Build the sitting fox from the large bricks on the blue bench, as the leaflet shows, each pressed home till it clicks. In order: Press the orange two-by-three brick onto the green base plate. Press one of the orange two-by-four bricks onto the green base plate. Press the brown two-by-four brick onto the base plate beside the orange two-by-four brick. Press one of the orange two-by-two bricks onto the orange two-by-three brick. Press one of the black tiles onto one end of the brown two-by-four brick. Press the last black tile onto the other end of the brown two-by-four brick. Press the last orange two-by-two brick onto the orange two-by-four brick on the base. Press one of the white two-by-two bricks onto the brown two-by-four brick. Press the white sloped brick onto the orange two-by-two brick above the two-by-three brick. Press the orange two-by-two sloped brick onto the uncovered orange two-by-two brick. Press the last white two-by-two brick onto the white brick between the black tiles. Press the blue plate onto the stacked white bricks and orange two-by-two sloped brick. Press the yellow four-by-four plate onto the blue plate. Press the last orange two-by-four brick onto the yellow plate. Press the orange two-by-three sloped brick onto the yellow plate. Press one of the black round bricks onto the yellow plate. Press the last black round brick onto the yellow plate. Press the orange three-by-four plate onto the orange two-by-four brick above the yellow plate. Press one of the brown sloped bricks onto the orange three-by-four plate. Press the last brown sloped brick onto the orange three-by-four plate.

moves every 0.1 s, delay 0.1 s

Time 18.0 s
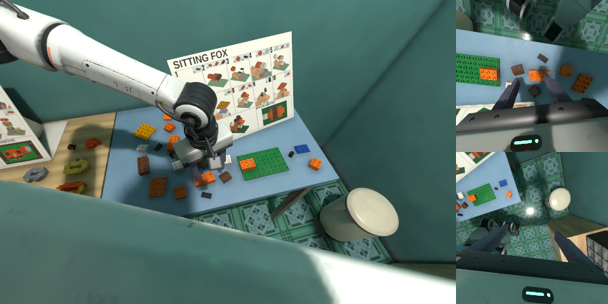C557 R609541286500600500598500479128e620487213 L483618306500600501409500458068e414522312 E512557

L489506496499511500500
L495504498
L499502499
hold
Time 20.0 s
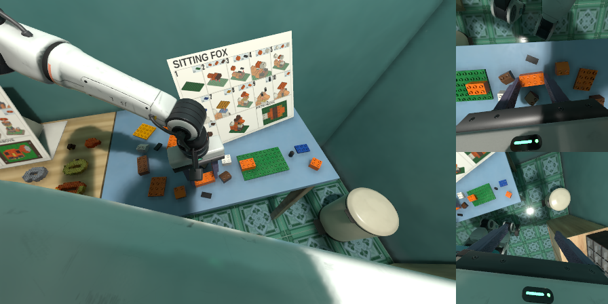C557 R609541286500600500598500479128e620487213 L480624304500600500405500468062e413525312 E512557

L502479500500498500500
L507477502500490500500
L514480505500481500500
L523484508500474500500
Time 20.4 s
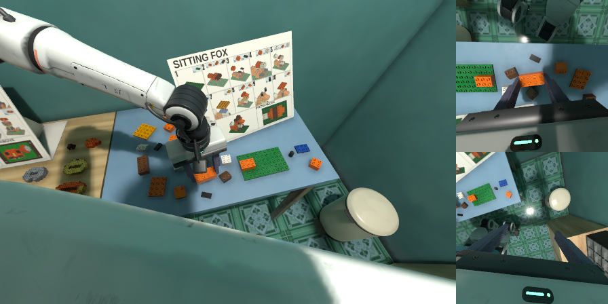C557 R609541286500600500598500479128e620487213 L485615306500600500414500449062e414520312 E512557

L531489510500470500500
L535494511500468500500
L535497512500468499500e533499507
L535499512500468499500e533499505
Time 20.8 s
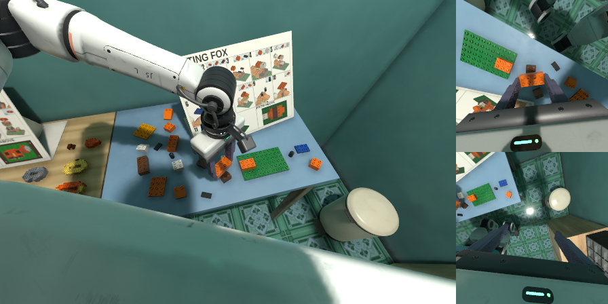C557 R609542286500600500598500479128e620488213 L500613311500600500448499415062e428521315 E512557

L536501512501468499500
L535502512501468500500
L535502512500469499500
L533503511501470499500
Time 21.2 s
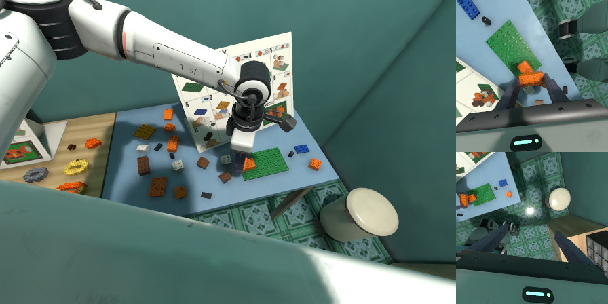C557 R609542286500600500598500479128e620488213 L515614316500600499494499400062e443522316 E512557

L531504510501472499500
L526506509501477499500
L520508507500484499500
L511512504500492500500
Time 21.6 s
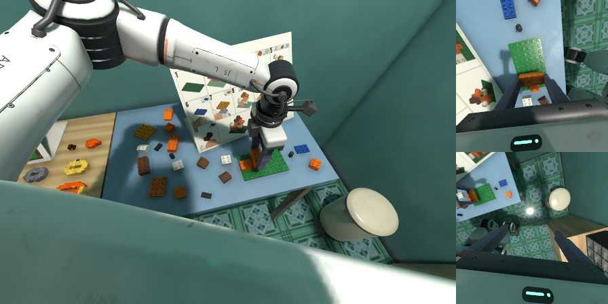C557 R609542286500600500598500479128e620487213 L525616319500600500523500403062e454525316 E512557

L504515501
L501510500
L500503500501500499500
hold
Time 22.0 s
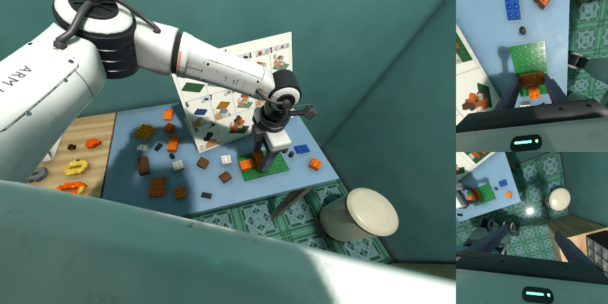C557 R609542286500600500598500479128e620488213 L526620320500600500525500403062e455528315 E512557

L500500501500500500500
L500500500
hold
L498503499
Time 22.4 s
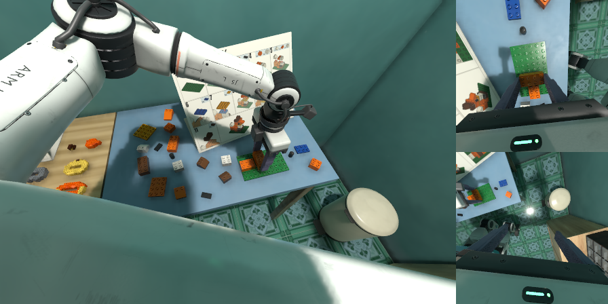C557 R609542286500600500598500479128e620488213 L526621320500600500525500403062e455528315 E512557

L497506499
L497507500
L499507500500499500500
L500507500
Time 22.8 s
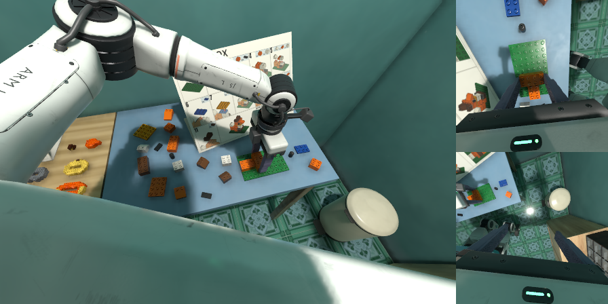C557 R609542286500600500598500479128e620488213 L525623320500600500526500403062e455529316 E512557

L500507500
L500509500
L500512500
L500515500
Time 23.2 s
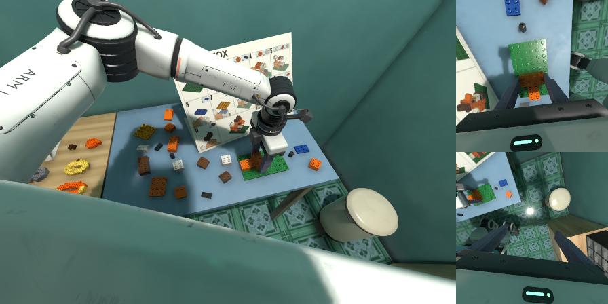C557 R609542286500600500598500479128e620488213 L525624320500600500526500403062e455530316 E512557

L500517500
hold
hold
L500507500
L500501500500500500510
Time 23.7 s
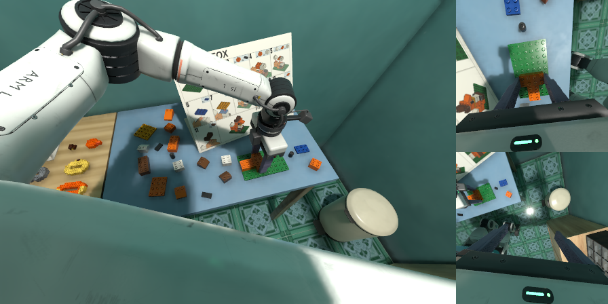C557 R609542286500600500598500479128e620488213 L525624320500600500526500403062e455530316 E512557

L500499500500500500508
L500498500
hold
hold
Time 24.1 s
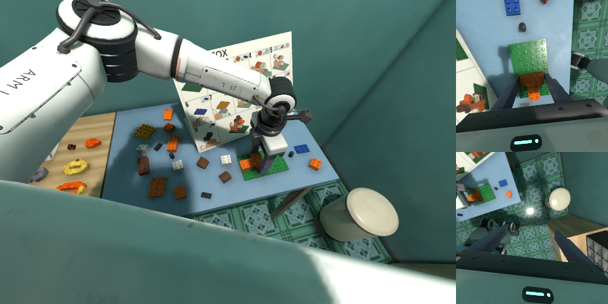C557 R609542286500600500598500479128e620487213 L525624320500600500526500403070e455529316 E512557

hold
hold
hold
L499491499
L495482499e493484500
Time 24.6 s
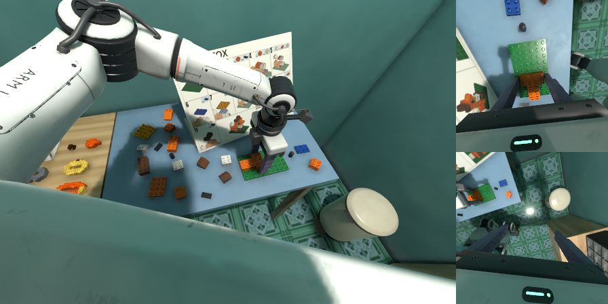C557 R609542286500600500598500479128e620487213 L525622319500600500526500403070e455528316 E512557

L481483496
L465490493499499500504
L453495491
L446498490500499500506
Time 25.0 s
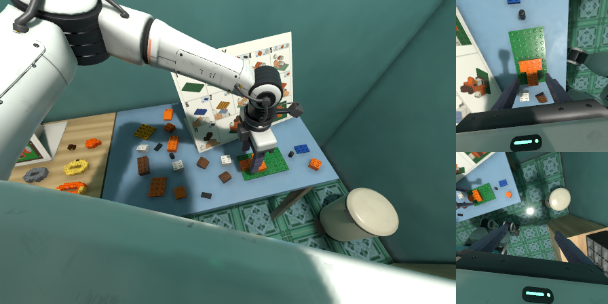C557 R609542286500600500598500479128e620488213 L511617317501600500527500404070e441522316 E512557

L443500490500498501500
L442500491499498501503
L441500492
L441500495500499501500e446496482
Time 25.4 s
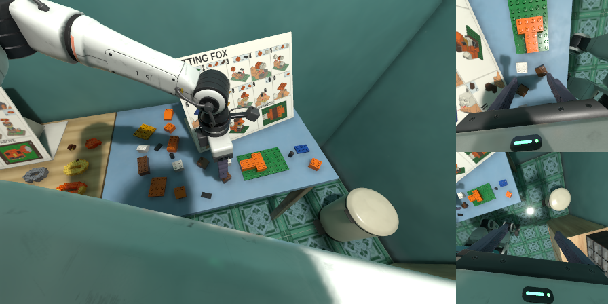C557 R609542286500600500598500479128e620488213 L486616313501600500529500404079e416519313 E512557

L441501498500498501500e447498477
L441501500e446500471
L441501503499499501500e447508466
L442500506500498501500e447516460
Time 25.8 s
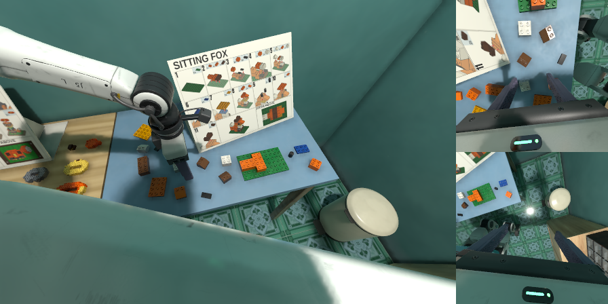C557 R609542286500600500598500479128e620488213 L460617313501600500531500405079e392520300 E512557

L441501507500498501500
L443502508
L451503508499499502500e472516464
L459504508500498502500
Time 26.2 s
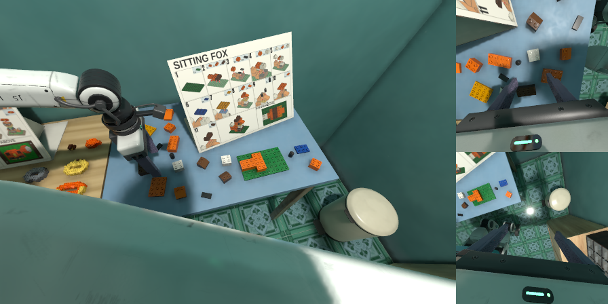C557 R609542286500600500598500479128e620488213 L437617316501600500533500405079e374528281 E512557

L469506506
L480507503
L491505501
L497502501
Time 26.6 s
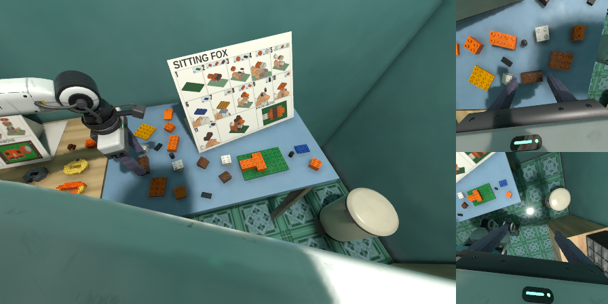C557 R609541286500600500598500479128e620487213 L427619317500600500534500406079e370530274 E512557

hold
hold
L501506500
L501512499
L500514499
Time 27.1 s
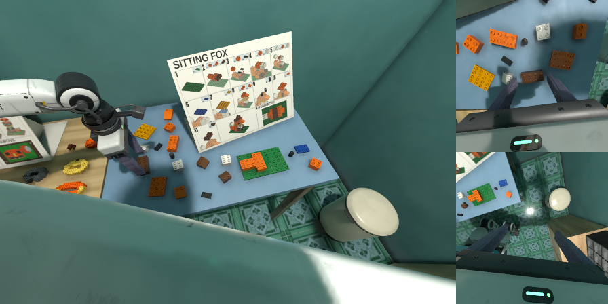C557 R609541286500600500598500479128e620487213 L427622317500600500534500406079e370531275 E512557

L500511500500500500460
L500507500500500500460
L501503500500500499460
hold
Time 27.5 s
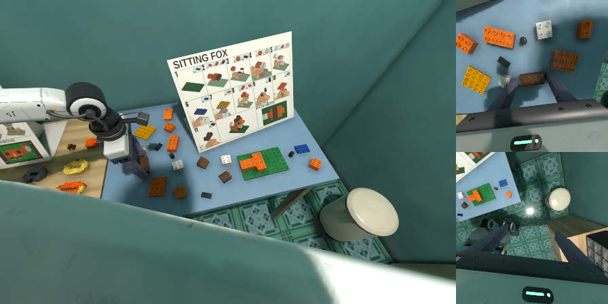C557 R609541286500600500598500479128e620487213 L427626317500600500534500406079e371531276 E512557

L500500500500500500460
L500500500500500500490
L500500500500500500490
L500500500500500500490
hold
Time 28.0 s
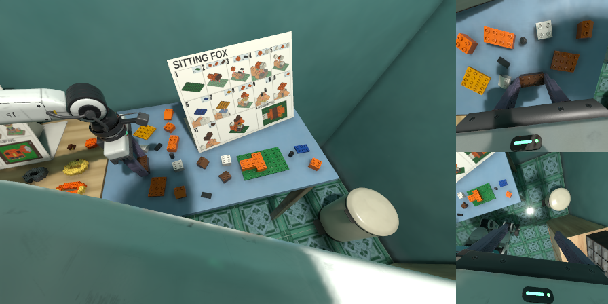C557 R609541286500600500598500479128e620487213 L428626317500600500534500406062e370531276 E512557

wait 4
L508490500
L519480501500501500500
L536476502
L550479502499501500500
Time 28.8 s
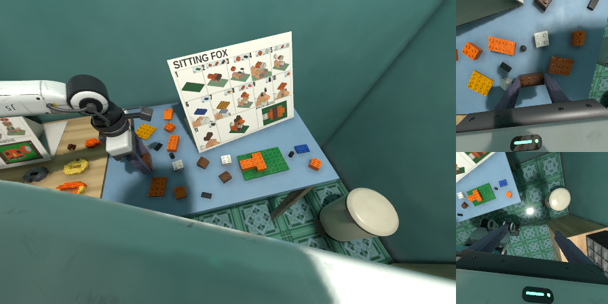C557 R609541286500600500598500479128e620487213 L436619318500600500533500406062e374529282 E512557

L558482503500502500500
L560485503500502500500
L562487503e549487542
L562490503500501499500e552489537
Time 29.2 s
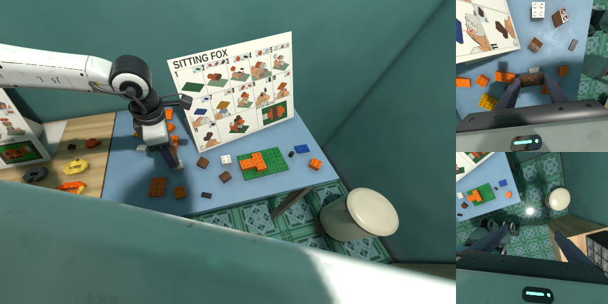C557 R609542286500600500598500479128e620487213 L462612319499600500531500405062e393524301 E512557

L562492503500502499500e552493531
L562495502500502499500e554497526
L563498503e556498521
L563501503500501499500
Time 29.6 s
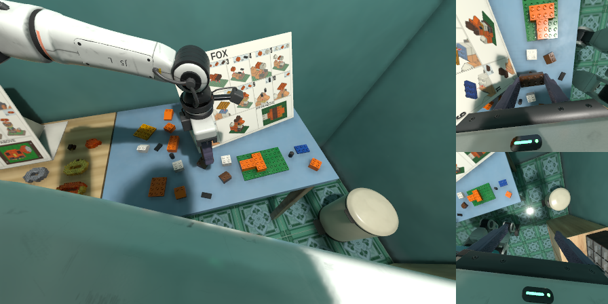C557 R609542286500600500598500479128e620487213 L490609320499600500529500404062e418521314 E512557

L562504503500502499500
L562506503
L561508503501502499500
L558510504
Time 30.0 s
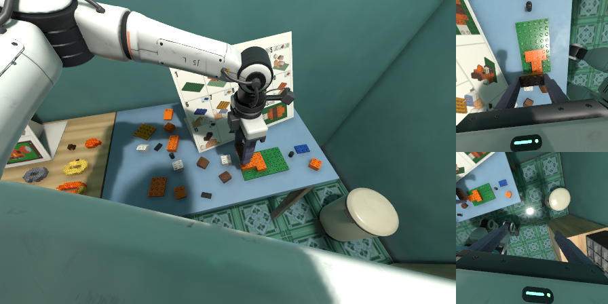C557 R609541286500600500598500479128e620487213 L517612321499600499527499404062e445525317 E512557

L548512503501501499500
L537513503
L521516503
L507517502501501499500
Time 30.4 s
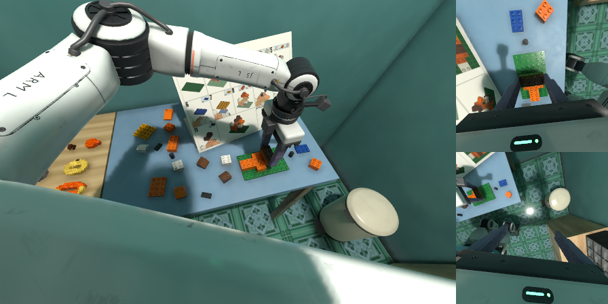C557 R609542286500600500598500479128e620487213 L534619321499600499526500403062e462531314 E512557

L500512502
hold
hold
hold
hold
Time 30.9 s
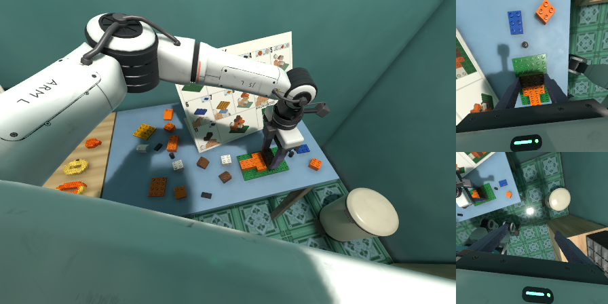C557 R609541286500600500598500479128e620487213 L534621322500600500525500403062e462533314 E512557

hold
L498503500
L497506500500499500500
L498507500
L499507500
L500507500
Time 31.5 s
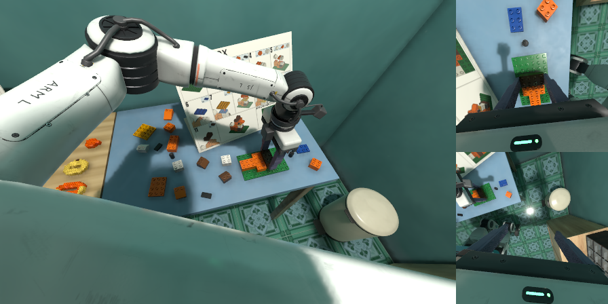C557 R609541286500600500598500479128e620487213 L533623322500600500526500403062e462534314 E512557

L500507500
L500510500
L500513500
L500515500
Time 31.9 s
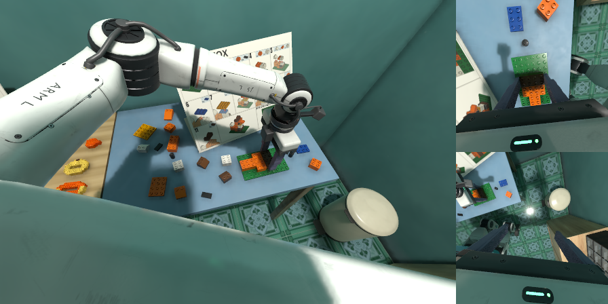C557 R609541286500600500598500479128e620488213 L533624322500600500526500403062e462535314 E512557

L500517500
hold
hold
hold
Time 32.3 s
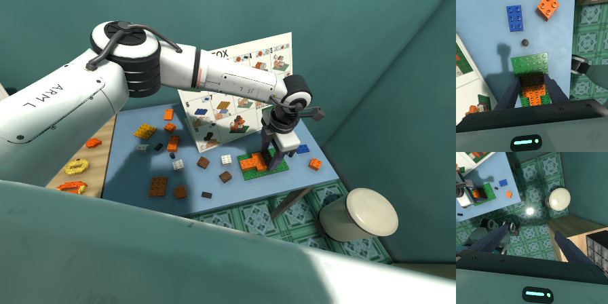C557 R609541286500600500598500479128e620488213 L533624322500600500526500403062e462535314 E512557

L500508500
L500501500500500500510
L500499500500500500509
L500498500
hold
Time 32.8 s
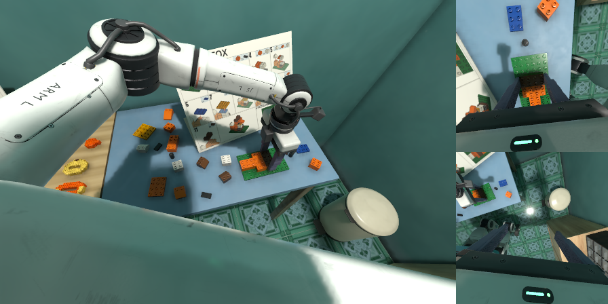C557 R609541286500600500598500479128e620487213 L533624322500600500526500403072e462535314 E512557

hold
hold
hold
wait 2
L499490500
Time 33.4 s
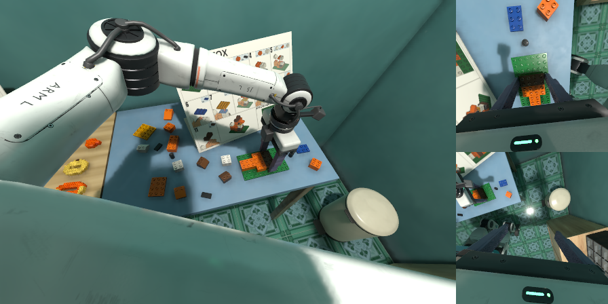C557 R609541286500600500598500479128e620487213 L533623322500600500526500403071e462535314 E512557

L494482500
L479483499500498499500
L462490497500494499494e459485508
L449495496500491499500e450484506
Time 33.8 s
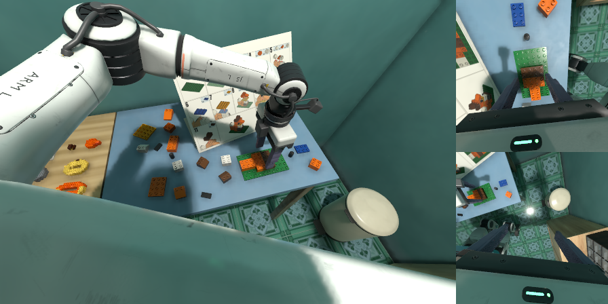C557 R609542286500600500598500479128e620488213 L524618321501600501530500405071e451530316 E512557

L443498496500489498488e442487502
L440501495500488498500e439495498
L439499496501488499494e439495493
L439501495500488499500e438495487
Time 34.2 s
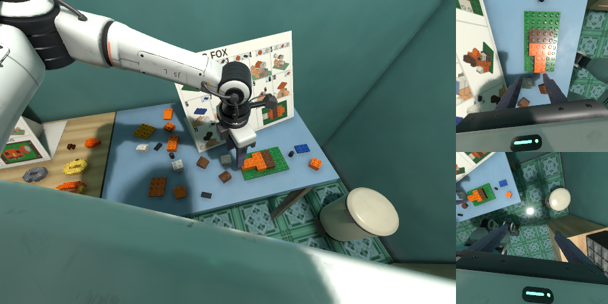C557 R609541286500600500598500479128e620487213 L498617319504600503546500411053e424525315 E512557

L440501495500488499495
L439500498501488499500
L439500501501489499500
L440501507501489499500
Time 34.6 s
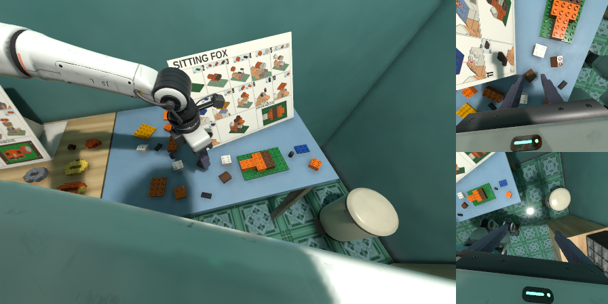C557 R609542286500600500598500479128e620488213 L472616318507600505561500421048e397525304 E512557

L442501515501488499500e453502462
L446500525501488499500
L451500534501488500500
L459501543501488500500
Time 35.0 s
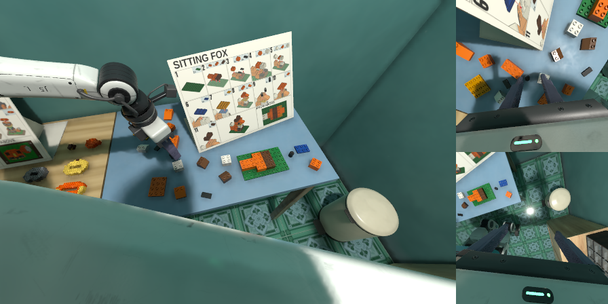C557 R609541286500600500598500479128e620487213 L448616329508599508574499433048e380527289 E512557

L467500549502489500500
L475500550502489500500
L485500547502490499500e511498513
L499501539502492499500e516495517
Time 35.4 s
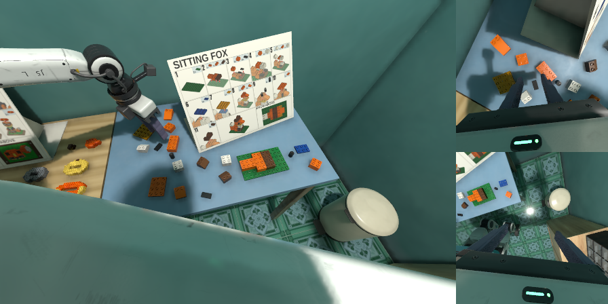C557 R609542286500600500598500479128e620488213 L437617350508599511584499446048e381528291 E512557

L510502529502494500500e518499519
L513505520e515502515
L511510512501498500500
L506508505
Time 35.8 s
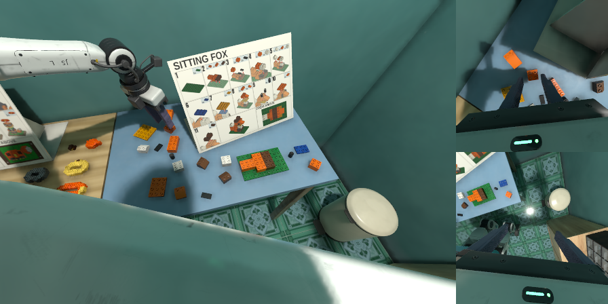C557 R609542286500600500598500479128e620488213 L441619359508599513588500452048e388528298 E512557

hold
hold
hold
L500507500
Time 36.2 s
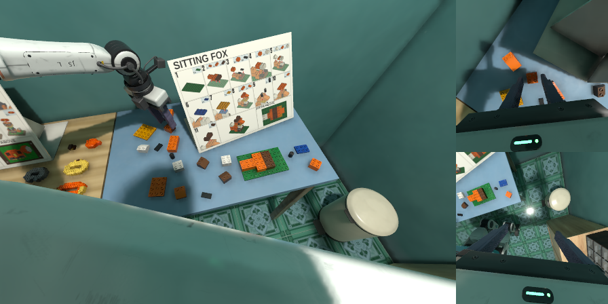C557 R609542286500600500598500479128e620488213 L442620360508599513588500452048e389528298 E512557

L500513500
L500514499
L500511500500500500460
L500507500500500500460
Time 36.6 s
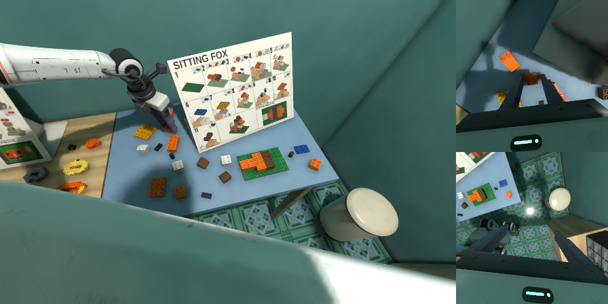C557 R609542286500600500598500479128e620488213 L442625360508599513588500452048e389530299 E512557

L500503500500500500460
hold
L500500500500500500462
hold
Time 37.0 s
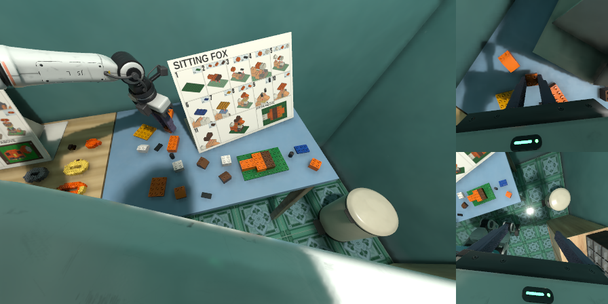C557 R609542286500600500598500479128e620488213 L442626360508599513588500452030e390531299 E512557

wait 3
L496488496500502500500
L492478492500503500500
L488479485500505500500
L488486476500507500500
